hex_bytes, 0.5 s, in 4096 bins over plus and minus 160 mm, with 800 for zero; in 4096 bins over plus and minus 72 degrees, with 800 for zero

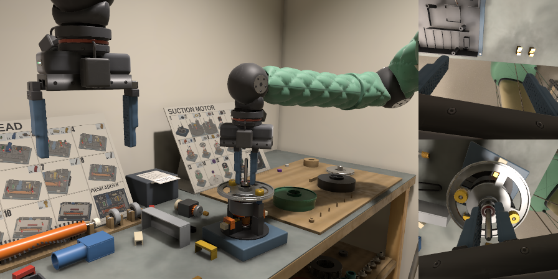R 83 233 777, 0 100 0, 97 0 -24, 21. L -164 98 488, 0 100 0, 79 0 62, 110. Base. Camera 1204, 0 18 98, 100 -1 0

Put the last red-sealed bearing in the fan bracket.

80A7FD82A800800800FFC800800800800800800000800800800
